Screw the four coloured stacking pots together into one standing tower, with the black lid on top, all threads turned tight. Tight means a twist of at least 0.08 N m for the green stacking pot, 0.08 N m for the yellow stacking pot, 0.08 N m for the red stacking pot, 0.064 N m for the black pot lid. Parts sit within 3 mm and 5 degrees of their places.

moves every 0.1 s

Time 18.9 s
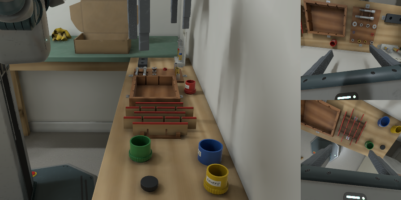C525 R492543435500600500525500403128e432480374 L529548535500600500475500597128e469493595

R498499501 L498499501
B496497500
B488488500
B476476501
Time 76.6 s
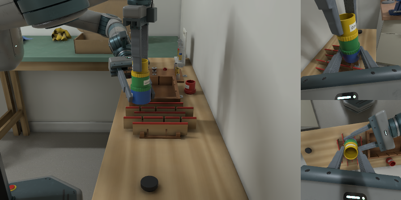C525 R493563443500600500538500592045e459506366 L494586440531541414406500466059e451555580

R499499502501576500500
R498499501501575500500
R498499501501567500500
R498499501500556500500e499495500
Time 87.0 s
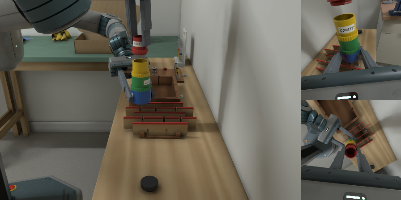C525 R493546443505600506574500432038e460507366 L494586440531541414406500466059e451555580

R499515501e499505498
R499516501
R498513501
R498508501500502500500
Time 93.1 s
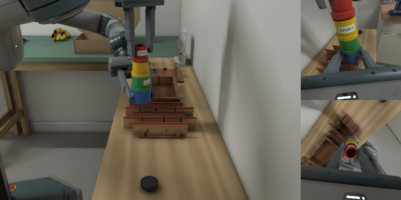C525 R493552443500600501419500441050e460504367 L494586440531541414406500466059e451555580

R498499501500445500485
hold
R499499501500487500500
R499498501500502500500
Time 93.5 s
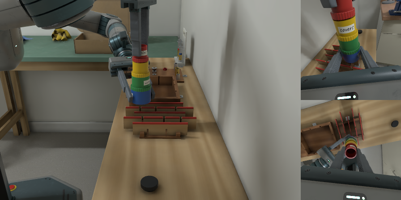C525 R493552443500600501463500407038e461506367 L494586440531541414406500466059e451555580

R499498501499510500496
R499499501499521500500e500496501
R498499501500534500500
R498499501500550499500
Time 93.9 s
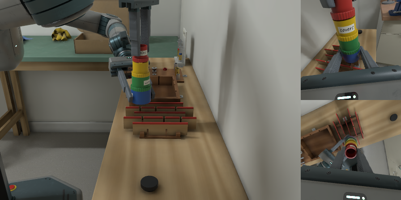C525 R493552443500600500446500416038e461505367 L494586440531541414406499466059e451555580

R498499500500562499500
R499499500500570500500e497492499
R499499501500574500500
R499499501500575500500
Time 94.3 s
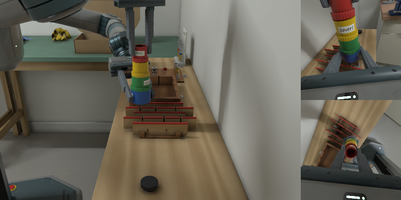C525 R493552443500600501404500472038e460503367 L494586440531541414406500466059e451555580

R498499501499576500500
R498499501500576500500e498493500
R498499501500576500500
R498499501500576500500
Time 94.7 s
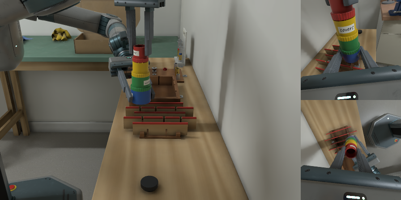C525 R493552443500600500415500552038e459500367 L494586440531541414406500466059e451555580

R498499501500576500500e498492501
R499499501500576500500
R499499501500576500500
R499499501501576500500e498492501
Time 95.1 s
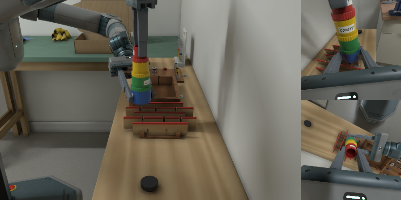C525 R493552443500600499482501598038e458498367 L494586440531541414406500466059e451555580

R498499501501576500500
R498499501501576500500
R498499501500576500500e498492501
R498499501500576500500
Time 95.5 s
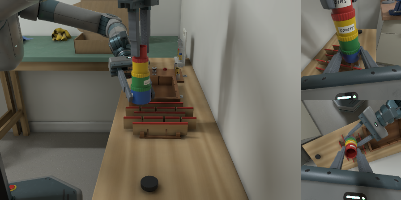C525 R493552443500600500561500579038e457495367 L494586440531541414406500466059e451555580

R499499501500574500500
R499499501500567500500e497492500
R499499501501556500500
R499498501500537500500
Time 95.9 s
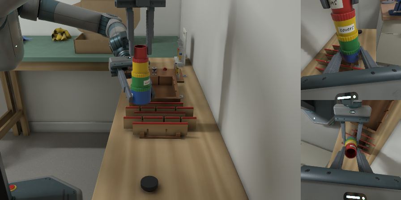C525 R493553443499600500599501517038e456493367 L494586440531541414406500466059e451555580

R498499501500520499500
R499499501500509499504
hold
hold
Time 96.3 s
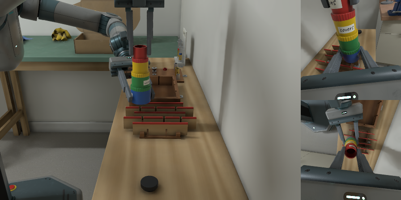C525 R493553443500600500600500500038e456492367 L494586440530541414406499467059e451554580

R499498501500502500500
hold
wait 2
R499498501500501500515
R499497500
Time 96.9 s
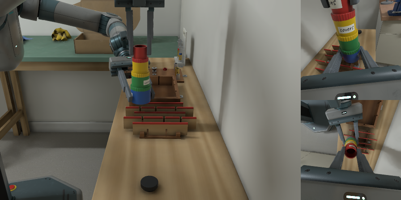C525 R493552443500600500600500500052e456492367 L494586440530541414406499467059e451554580

R498492500
R498487499500499500500
R499479492500492500500
R500475482500484500500
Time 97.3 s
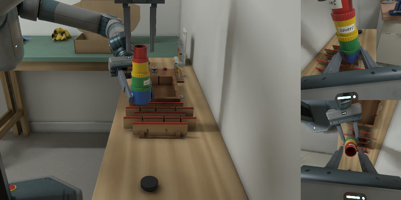C525 R493549442500600500600500502053e455491367 L494586440531541414406500466059e451555580

R502486465500474500500
R503503450500466499503
R504525437500461499500e471535462
R505541429500459500500e466540460
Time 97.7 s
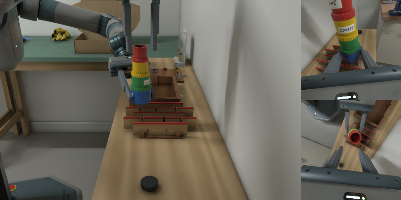C525 R494548429500600500594500534056e449497358 L494586440531541414406500466059e451555580

R505551426500458500500
R505556425499458500500
R504558425499458499500
R504559425499458499503
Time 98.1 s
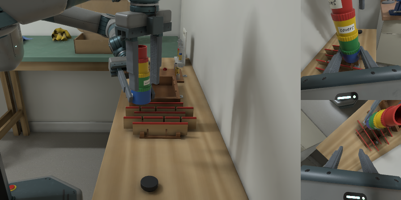C525 R497566405499600501570500572056e437511346 L494586440531541414406500466059e451555580

R505558425499458499500
R505557426500458499500
R504551433500459499500
R503544443499462499500
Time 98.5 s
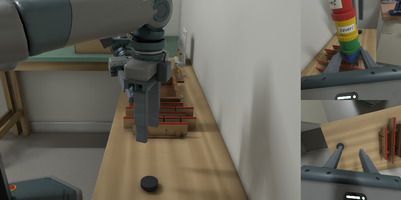C525 R499584381499600501531499595059e425521339 L494586440531541414406500466059e451555580

R502531460499470499500
R501518475499479499500
R500508489
hold
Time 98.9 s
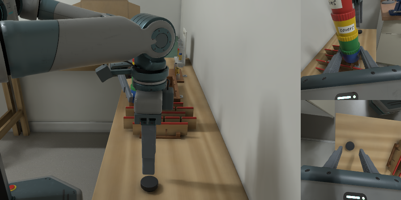C525 R500593371500600501503499600059e421524337 L494586440531541414406500466059e451555580

R499500499
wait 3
R499498501
hold
R499497502
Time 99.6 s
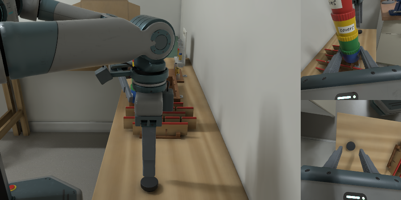C525 R500593370500600500502500600059e421524337 L494586440531541414406500466059e451555580

hold
hold
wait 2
R499502500
R499506500
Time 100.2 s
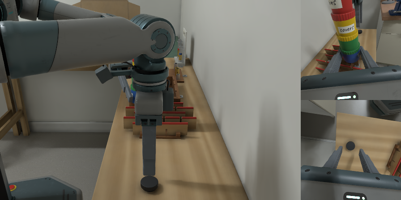C525 R500593370500600500502500600059e421524337 L494586440531541414406500466059e451555580

R499515500
R498522500
R498528500
R498530500
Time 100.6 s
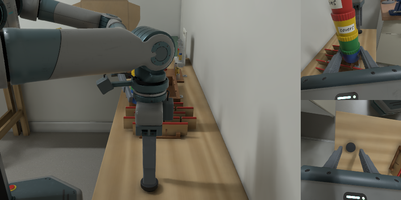C525 R500599370500600500502500600059e421524337 L494586440531541414406500466059e451555580

R499525500
R499517501
R499508501
hold
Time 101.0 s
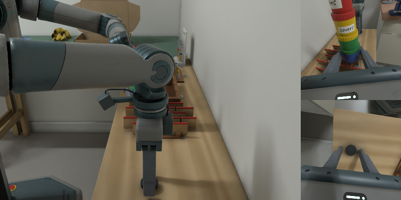C525 R500606370500600500502500600059e422525338 L494586440531541414406500466059e451555580

hold
hold
R499499501500499500476
hold
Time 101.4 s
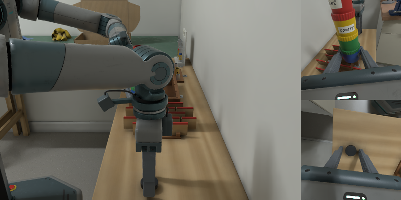C525 R500607370500600500502500600041e422525337 L494586440531541414406500466059e451555580

hold
hold
hold
R499499500500500500495
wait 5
R498500500
hold
hold
R498496500
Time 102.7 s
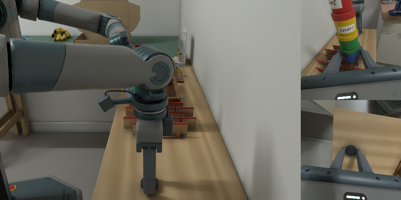C525 R500607370500600500501500600038e422525338 L494586440531541414406500466059e451555580

R498491500499497500500
R499475501500487500500
R499457503500474500500
R498437508500459500500
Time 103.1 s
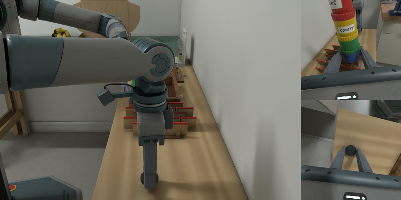C525 R500601370500600500490500600038e421525337 L494586439531541414406500466059e451555580

R498422514500447500500
R496414525500439500500e513481506 Le501499497
R496410534500436500500
R494407544500433500500
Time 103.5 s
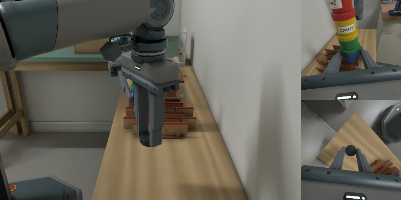C525 R499577376501600501436500577038e423521338 L494586440531541414406500466059e451555580

R494404549499432500500
R493413551499433501500
R493424552499434501500e533462523
R493443552500434501500e531467523
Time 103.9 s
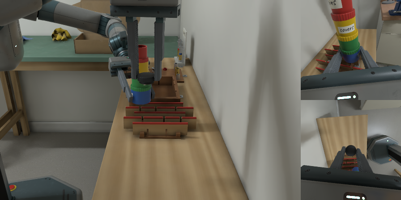C525 R498548391501600500401501513038e433510344 L494586440531541414406500466059e451555580

R493461552500434501500e527471522
R493478552500434501500
R493490552500434500500
R494496552501434500500
